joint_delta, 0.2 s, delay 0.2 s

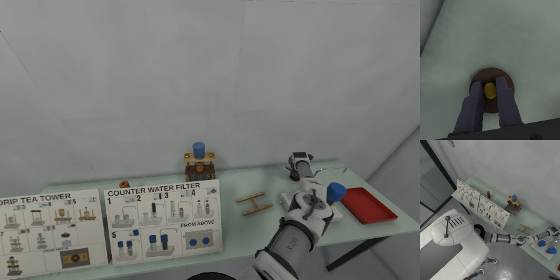R joints 55 80 -98 33 -106 53 36, 856 -512 33, 31 -37 -88, -76 -65 1, 16. Torso joints 671. Base. Camera 258 2 700, 82 2 -57, 2 -100 0

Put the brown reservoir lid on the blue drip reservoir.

R564562488692476560604484 B500500500
